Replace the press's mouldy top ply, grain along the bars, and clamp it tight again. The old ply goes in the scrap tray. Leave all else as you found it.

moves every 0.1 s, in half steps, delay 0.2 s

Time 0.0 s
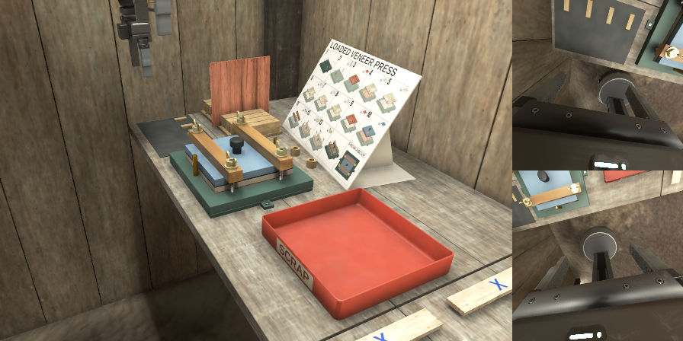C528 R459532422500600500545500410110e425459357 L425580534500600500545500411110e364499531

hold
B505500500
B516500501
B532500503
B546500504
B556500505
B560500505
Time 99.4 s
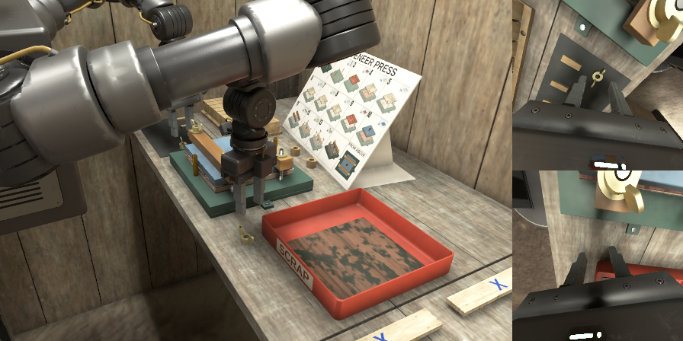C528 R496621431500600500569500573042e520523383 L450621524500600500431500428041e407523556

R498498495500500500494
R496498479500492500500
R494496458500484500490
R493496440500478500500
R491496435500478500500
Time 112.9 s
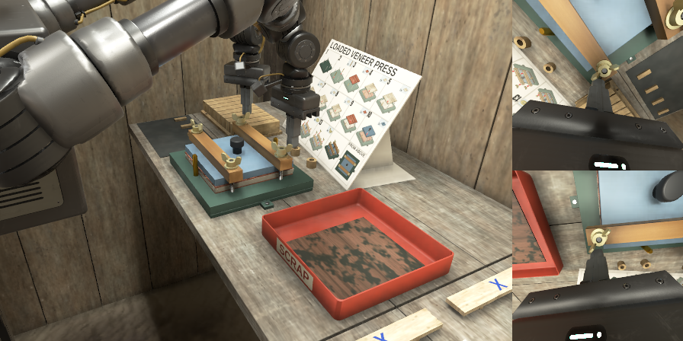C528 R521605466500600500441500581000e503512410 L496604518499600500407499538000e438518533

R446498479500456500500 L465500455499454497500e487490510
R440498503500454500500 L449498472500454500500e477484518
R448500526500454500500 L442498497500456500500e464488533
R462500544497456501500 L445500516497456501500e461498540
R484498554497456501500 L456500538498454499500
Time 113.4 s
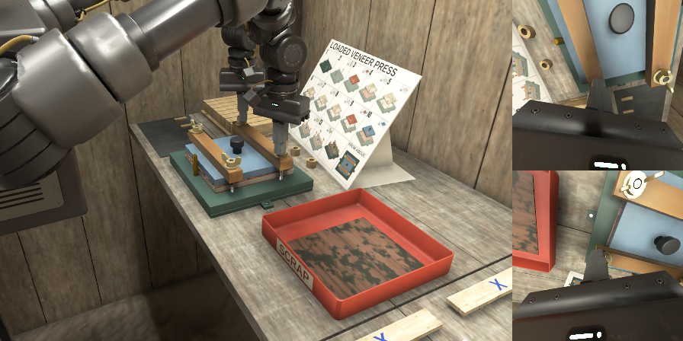C528 R512605460501600501416500554000e505506402 L492605507500600501400500501000e439515531

R505498559500456500500e475520548 L475500553500454500500
R529500549502454501500e490532535 L500502556499456502500
R549502534502454501500e501536522 L523502553499456502500
R558502507500456500500e510530507 L543502536500454500500
R556502485501456498500e518514488 L554500516500454500500e536500467
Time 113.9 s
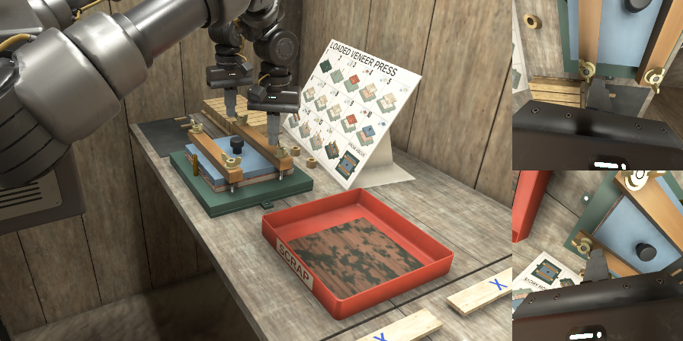C528 R511604471500600500402500519000e498509413 L485605517500600500407500464000e431516539

R544502464500456500500 L557500494502456501500e543498455
R528500449500456500500 L551498472502456501500e541498454
R503500442500456500500e529484447 L534500451501456498500e534506467
R482500445500456500500e529482447 L514498443501456498500e518502477
R472500458500462500500 L498500449500464500500e510498487
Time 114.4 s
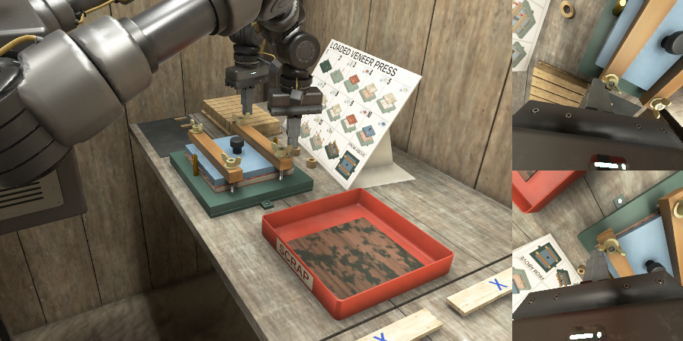C528 R521605466500600500402500483000e502511410 L496605518499600500427500432000e438517532

R479498478 L495500472500480500500
R491498492 L496500490
hold
hold
R500482500 L498482499
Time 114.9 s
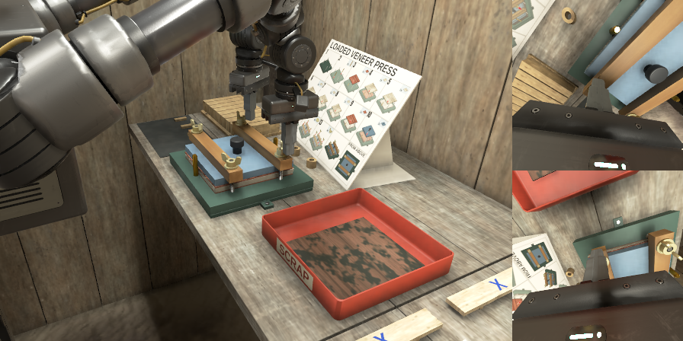C528 R518605459500600500407501463000e506508402 L497605510500600501441501419000e441517529

R498466504500500500536 L495466502500502500536
R487468525 L476466516500512500500
R477488544500502500500 L458486528500522500500
R480506542 L462506527500518500500
R492518525 L482520516
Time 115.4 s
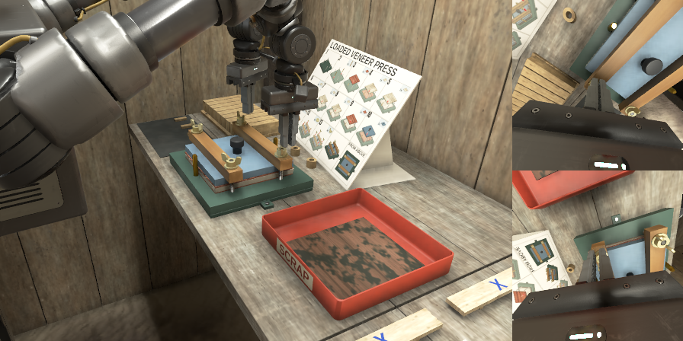C528 R517600461500600501407500463015e504506403 L495600511500600501438500422009e439514530

R500534504 L499534502
R504544495500500500464 L502542494500500500464
R502534494 L502532496
hold
L499502502500500500500
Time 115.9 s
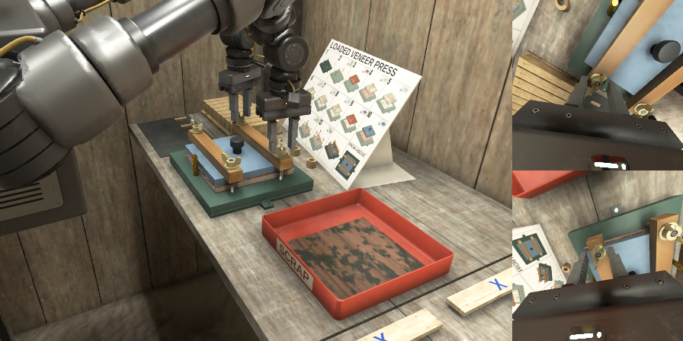C528 R515607465500600500407500464031e503510408 L491607513500600500433500426036e436517534

hold
hold
R500500504502508501500 L498502499500508500500
R500500504502544501500 L498502499500542500500e501486494
R500500504502584501500 L498502499499582502500
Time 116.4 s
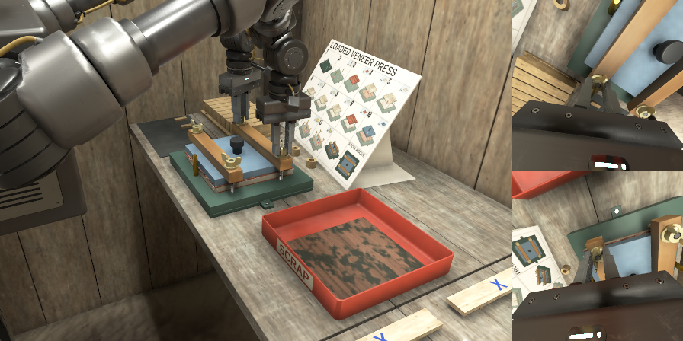C528 R515608465500600499407500464020e503511409 L491607514500600500433501426019e437518535

R500500504503612499500 L498502499501608503500
R502500505503618499500 L498502499502616501500
R503500503503620499500 L498502499500616500500e502476486
R503500503501620498500 L498502499500616500500
R505500504501620498500e510522498 L498502499501616503500e501490492
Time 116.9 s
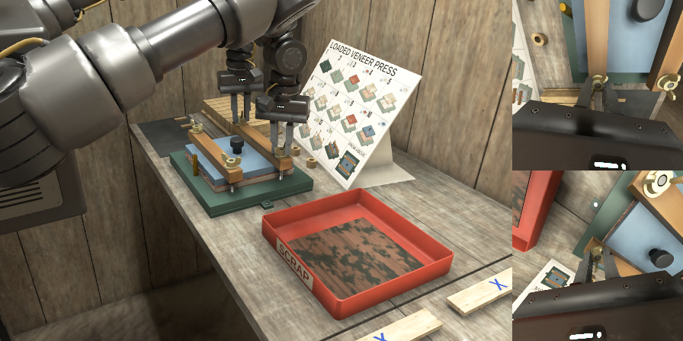C528 R514608465500600500407500536020e506516407 L491607514500600500401501488019e437514533

R505500504501620498500e503510499 L498502499501616503500
R506500502503620499500e501500498 L498502499499618502500e499504502
R506500502501620498500e501500498 L498502499500618500500
R506500501500620500500e503500499 L497502501500618500500e498502504
R504500500500622500500e503504499 L499500502502618501500e500500500
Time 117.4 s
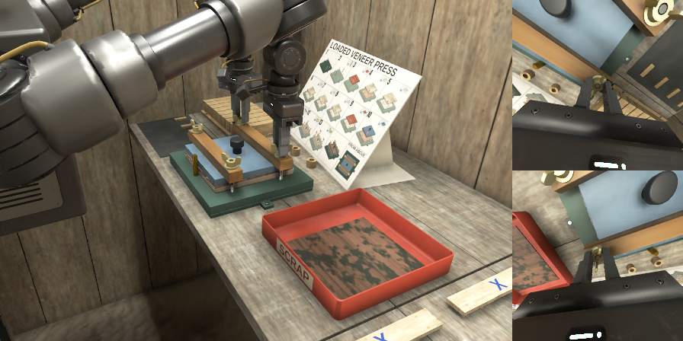C528 R514608466500600500477500597020e508520407 L491607514500600500431500573021e437512531

R503500499500622500500e501500498 L499500502502616501500
R500500500500622500500e500500500 L500500500500616500500e500502500
R500500500500620500500e499500502 L500500500500616500500
R499500502500612500500e500500500 L500500500500610500500e500508504
R501500503500578500500 L500500500500576500500
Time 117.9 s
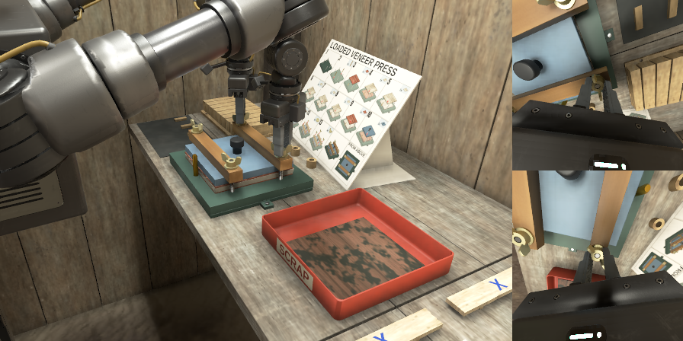C528 R515608465500600500569500573020e508520407 L491608514500600500519500598021e437511531

R502500501
hold
hold
R502500501501536498500e501498498 L500500500499522502500
R502500501501570498500e499494497 L500500500499540502500
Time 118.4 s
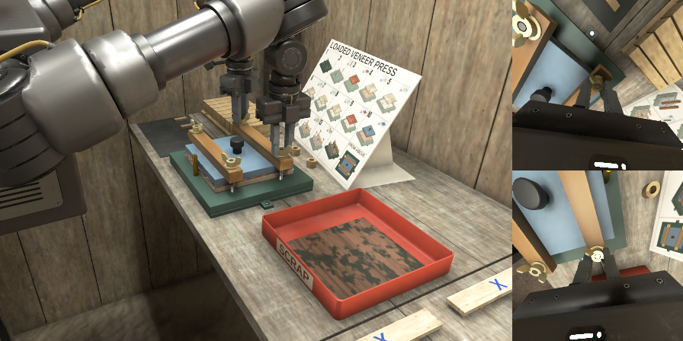C528 R515608466500600500592500539021e508520407 L491608514500600501556499583021e437512531

R502500501501590498500 L500500500499552502500
R502500501500588500500e500498500 L498500499499550502500e498500499
R502500501500560500500 L498500499499534502500
R502500501501532498500
hold
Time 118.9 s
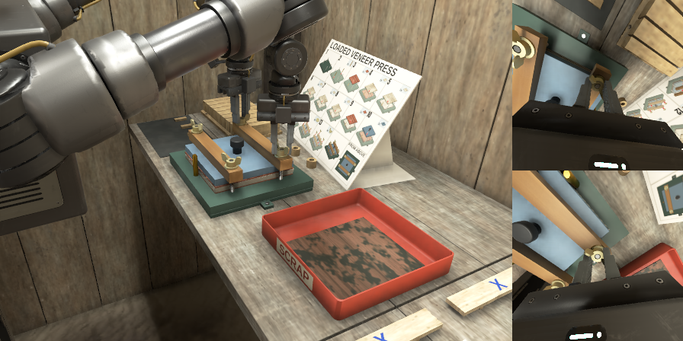C528 R515608466500600500599500487021e508520407 L491608514500600500577499564021e437511531

hold
hold
R502500501500508500528 L498500499500506500528
hold
hold
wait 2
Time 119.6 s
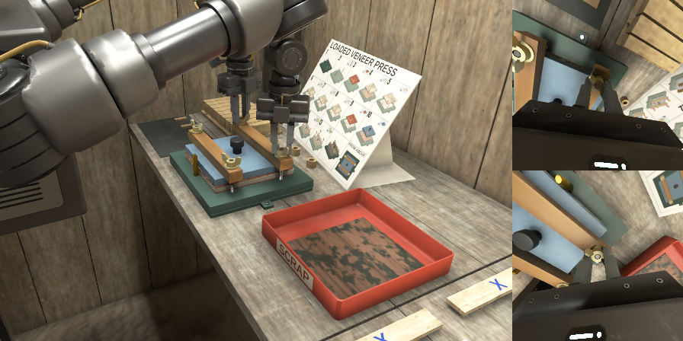C528 R515608466500600500598500482024e508520407 L491608514500600500579499562022e437512531

hold
R498488499 L500488500
R498468499 L500470500
R498440495500500500503e489454491 L497442501
R497416486e480426481 L488416503500500500503
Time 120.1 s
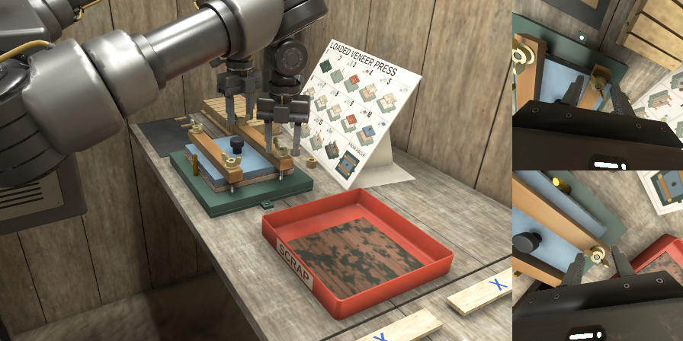C528 R515607466500600500598500479050e508520407 L491607514500600500580500560049e437511531

R493402471500500500509e482416466 L474400511500500500509
R487400453e490422448 L455400518
R486406442500500500506e492424438 L446406525500500500506
R486414440e486424435 L446414525
R489428450e484436445 L454428522
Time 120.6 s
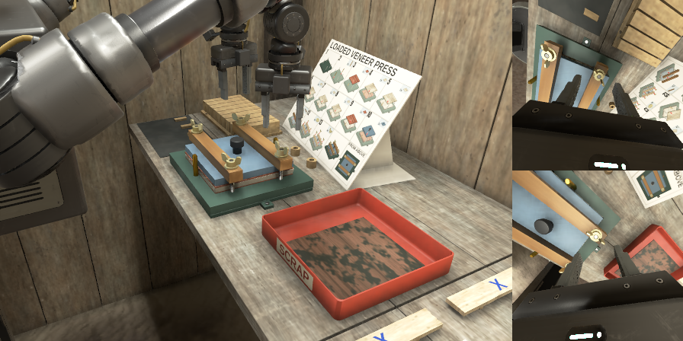C528 R514589461500600500598500479059e505504400 L487588516501600500580499560058e428499531

R492448464 L465448516
R496470479 L481472509
R499488491 L493488506
hold
hold
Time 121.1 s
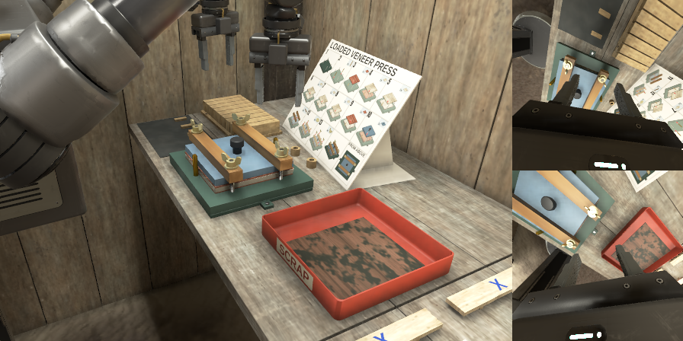C528 R511573450500600501598500479065e502491388 L477573520501600500580499560064e416490534

hold
hold
hold
hold
hold
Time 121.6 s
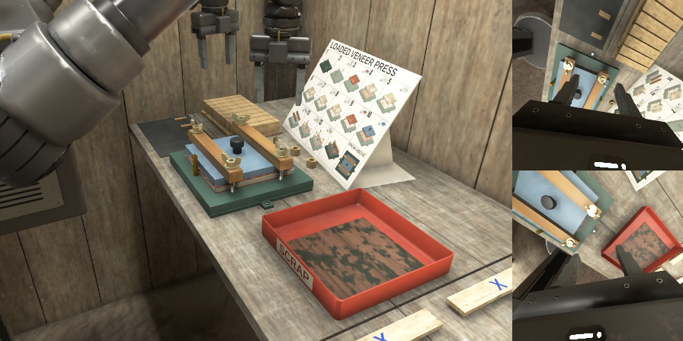C528 R511573450500600500598500479065e502491388 L476573521500600500580500560064e416490534

hold
hold
hold
hold
hold
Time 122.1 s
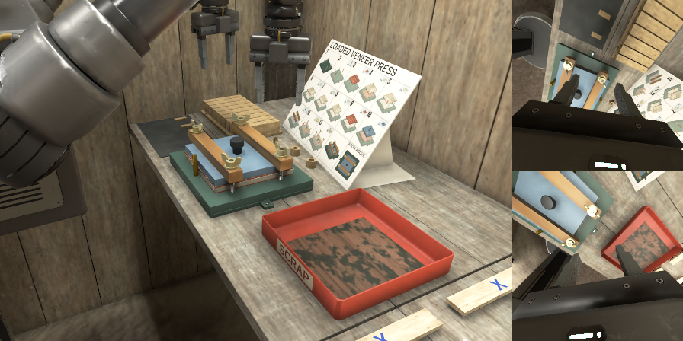C528 R511573450500600500598500479065e502491388 L477573521500600500580500560064e416490534

hold
hold
hold
hold
hold
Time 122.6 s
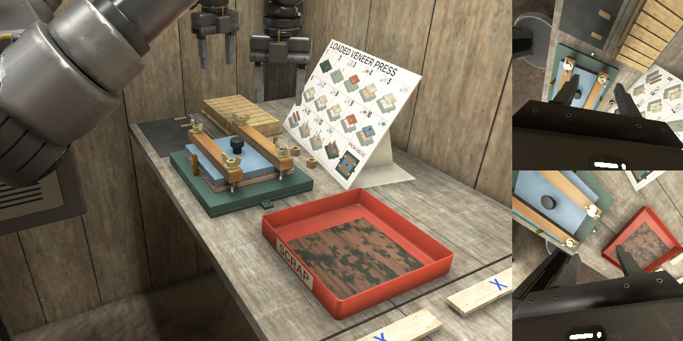C528 R511573450500600500598500479065e502491388 L477573521500600500580500560064e416490534

done
